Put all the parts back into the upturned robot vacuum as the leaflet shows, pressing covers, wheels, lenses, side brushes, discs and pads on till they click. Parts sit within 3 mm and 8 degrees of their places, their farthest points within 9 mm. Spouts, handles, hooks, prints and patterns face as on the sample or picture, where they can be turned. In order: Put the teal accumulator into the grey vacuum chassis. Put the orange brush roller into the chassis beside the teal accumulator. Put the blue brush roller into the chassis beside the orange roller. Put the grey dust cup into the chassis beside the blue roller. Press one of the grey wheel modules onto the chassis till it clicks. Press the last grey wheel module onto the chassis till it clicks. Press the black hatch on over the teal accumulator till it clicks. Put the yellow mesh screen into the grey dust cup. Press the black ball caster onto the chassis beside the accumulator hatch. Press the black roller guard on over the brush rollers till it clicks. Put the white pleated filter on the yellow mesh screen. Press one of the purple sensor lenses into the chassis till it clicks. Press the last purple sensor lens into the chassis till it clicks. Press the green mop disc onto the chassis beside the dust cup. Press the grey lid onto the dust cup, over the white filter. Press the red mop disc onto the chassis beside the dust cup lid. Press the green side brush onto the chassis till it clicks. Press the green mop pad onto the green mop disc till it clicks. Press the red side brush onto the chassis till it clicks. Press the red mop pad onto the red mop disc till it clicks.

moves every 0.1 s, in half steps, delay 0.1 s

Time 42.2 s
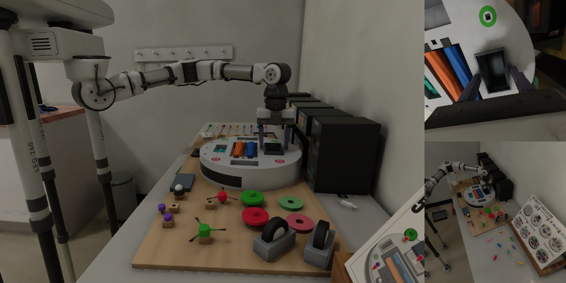C518 R550566434500600501599500483067e480503490

R480472407501518502465
R473488381501526502500
R471496373500530500500
R471500373498534501500
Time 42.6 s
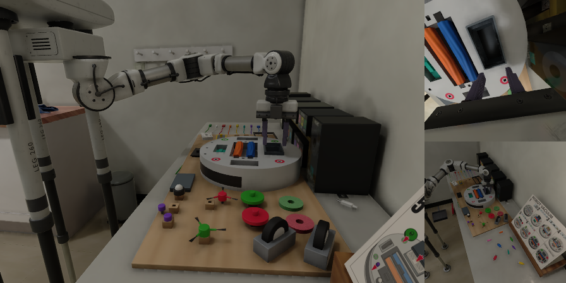C518 R546559418500600501596501472038e485500482

R471500373498536501500
R471500373500538500500
R471500373500538500500
R471500373500538500500
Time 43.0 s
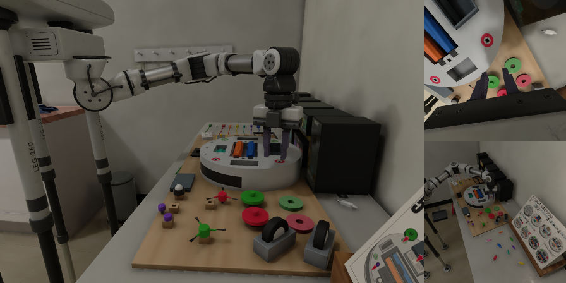C518 R541559391500600501586501448032e492500465

R471500373499536498500
R471500373499532498500
R472502375500528500500
R475510384500522500500
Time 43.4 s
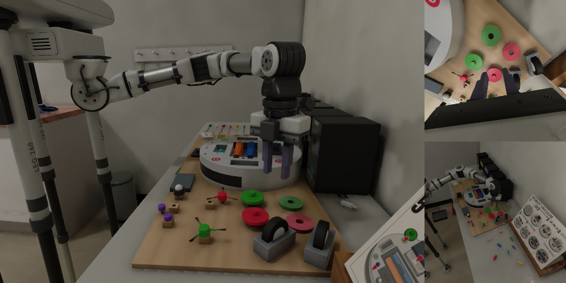C518 R535559364500600501569501428032e497501445

R477520399498514501500
R487530438
R495530475499502498500
R500520496
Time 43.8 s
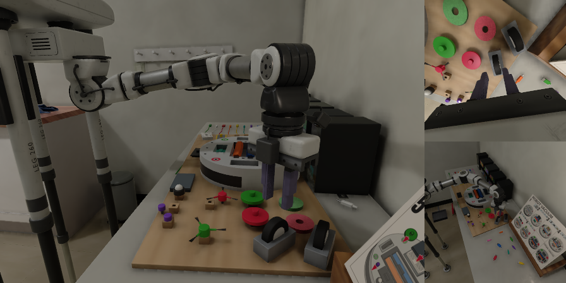C518 R530563344499600501561501420032e497505426

hold
hold
hold
hold
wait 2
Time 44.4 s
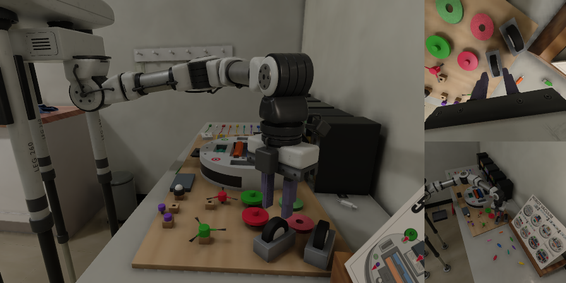C518 R530565343500600501560501420032e497506426

R500520500
R500538500
R500548500
R500544500
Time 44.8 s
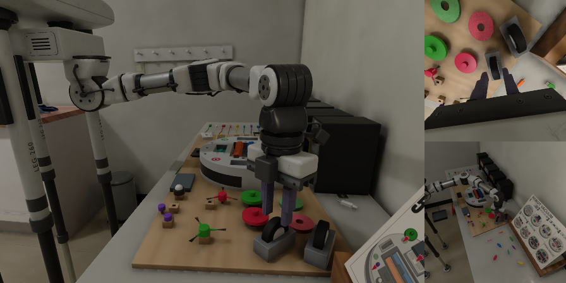C518 R531570343500600501560501420032e497508426

R500536500
R500524500
R500514500
hold
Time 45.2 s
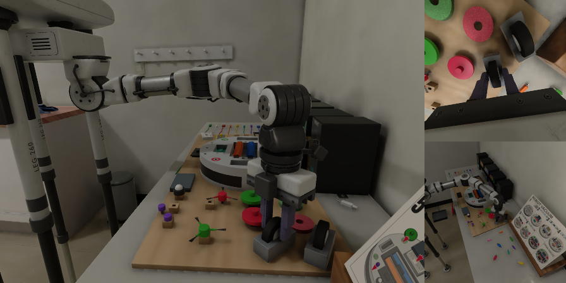C518 R530577343500600501560501420032e498511426

hold
R500498500500502500468
hold
R500500500500500500500
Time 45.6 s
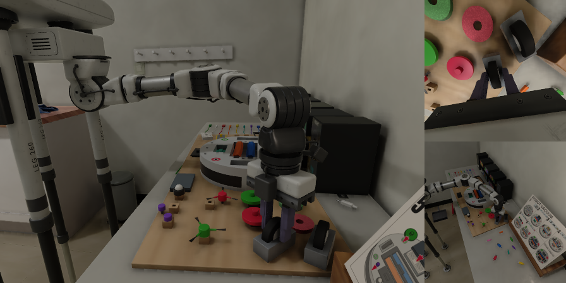C518 R530577343500600501560501420032e498512426

hold
hold
hold
hold
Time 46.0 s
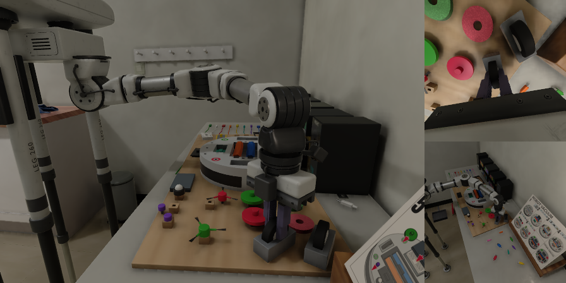C518 R530577343500600501560501420015e498512426

hold
R500484500
R499464503
R499438510500502500500
R501420525500506500500
R503416556500510500500
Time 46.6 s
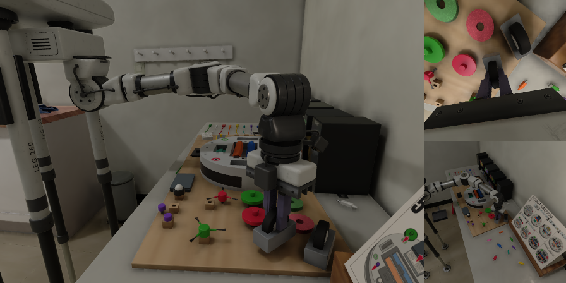C518 R530571344500600501560501420015e498508427

R503426591500516500500
R504452616501520502500
R505478630501524502500
R504494632501526502500
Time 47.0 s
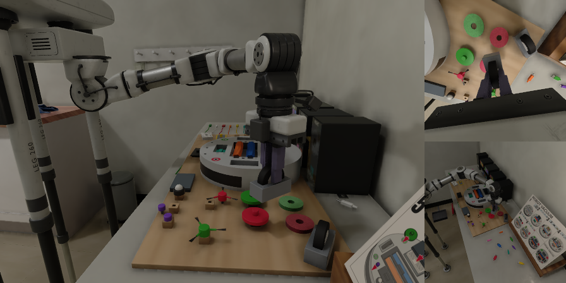C518 R531556361501600501551500414015e497500443

R505498634500528500500
R504500635500528500500
R504502635501528502500
R504502632501530502500
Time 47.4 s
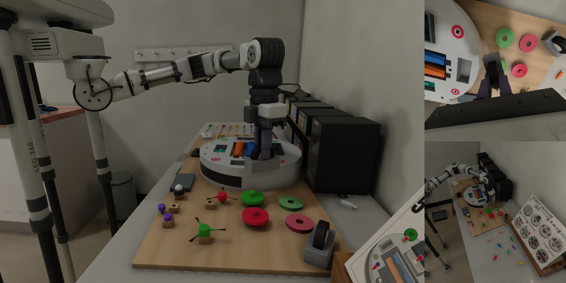C518 R531555389501600500533500406015e491500469

R504500632501530502500
R504500632500530500500
R505500634500528500500
R505500634502526499500
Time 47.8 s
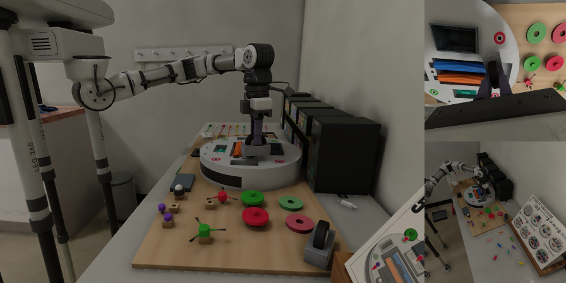C518 R532555417500600500512500401015e480502489

R506498631503526501500
R503498631501524502500
R503500631500520500500
R505502625500516500500
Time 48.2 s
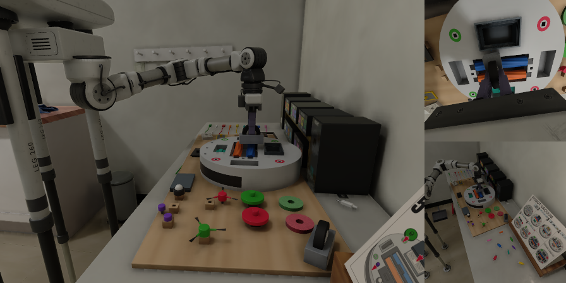C518 R533555445500600500493500400015e467504504

R505504611502512499500
R503512572502508499500
R501518537
R500514512
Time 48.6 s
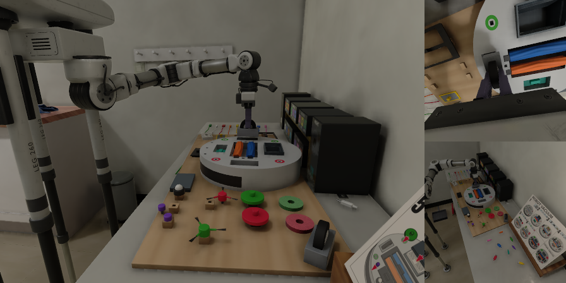C518 R533556467500600500484500401015e456506512

hold
hold
hold
hold
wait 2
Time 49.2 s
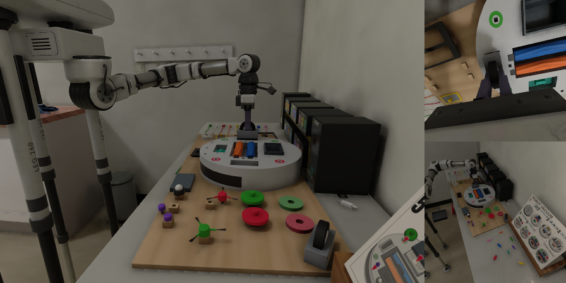C518 R533558468500600501483501401015e456507513

R499502498
R499506498
R499510498
R500512500
hold
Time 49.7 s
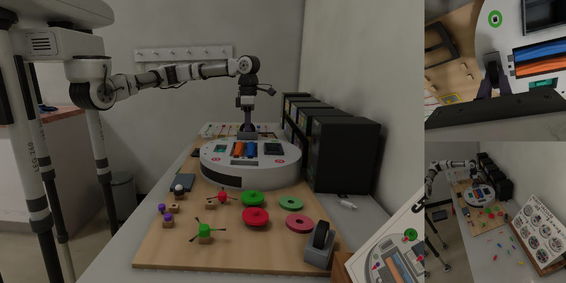C518 R533560468500600501483501401015e456508513

hold
hold
hold
R500512500
R500526500
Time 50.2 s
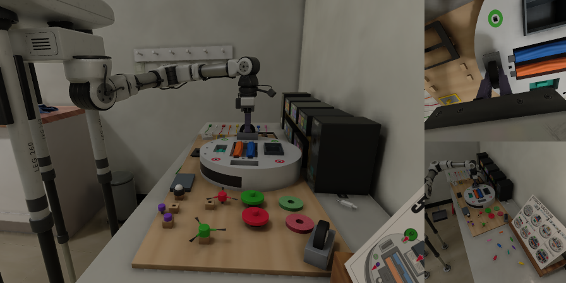C518 R533561468500600501483501401015e456508513

R500534500
R499534498
R500538500
R500542500
